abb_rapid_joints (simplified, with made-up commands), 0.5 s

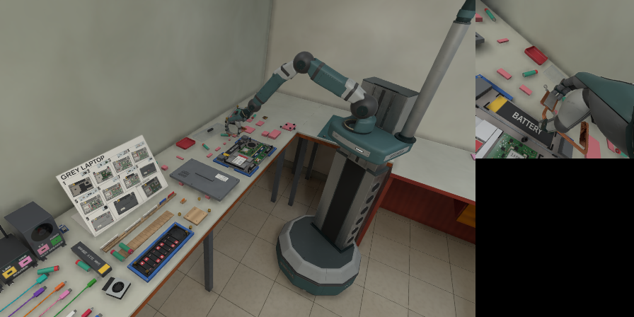R joints 60 60 87 -4 6, 406 -557 913, 6 2 -100, 43 -90 0, 57, tips 16 10 124, 24 83 125, 6 82 125. Torso joints 771. Base. Camera 1159 641 1737, -45 -68 -58, -85 52 5
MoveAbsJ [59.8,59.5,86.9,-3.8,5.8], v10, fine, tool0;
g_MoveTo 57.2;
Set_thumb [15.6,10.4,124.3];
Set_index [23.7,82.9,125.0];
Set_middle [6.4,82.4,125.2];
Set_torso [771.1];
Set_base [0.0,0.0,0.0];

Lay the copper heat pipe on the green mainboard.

MoveAbsJ [60.2,54.9,107.2,-19.1,1.5], v300, fine, tool0;
g_MoveTo 42.2;
Set_thumb [16.3,33.1,121.2];
Set_index [22.8,71.4,124.0];
Set_middle [6.1,70.9,123.0];
Set_base [-0.2,0.0,0.0];
